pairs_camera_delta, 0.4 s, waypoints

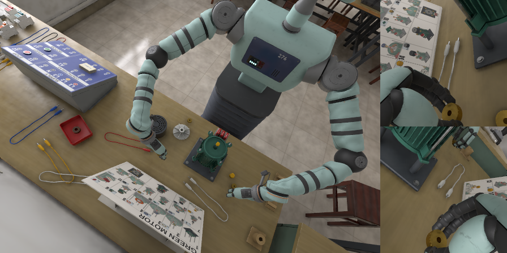R -139 120 822, -15 44 89, 74 65 -19, 19, tips 13 22 104, 20 53 105, 5 54 105. L 193 299 804, -15 44 89, 99 1 16, 19, tips 13 -23 105, 21 -54 106, 6 -54 106. Base. Camera 1659, 15 -43 -89

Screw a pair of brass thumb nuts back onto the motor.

R: position x=+18 y=-20 z=-43 rotation rx=+2.8 ry=-7.2 rz=-15.2 grip=-15 thumb thumb_x=+1 thumb_y=+7 thumb_z=-2 index index_x=+0 index_y=-4 index_z=-1 middle middle_x=+0 middle_y=-3 middle_z=-1 | L: position x=+6 y=-38 z=-47 rotation rx=+1.8 ry=-5.4 rz=-10.6 grip=-15 thumb thumb_x=+1 thumb_y=-7 thumb_z=-2 index index_x=-1 index_y=+4 index_z=-1 middle middle_x=+0 middle_y=+2 middle_z=-1 | base forward=+0 left=+0 turn_left=+0.0
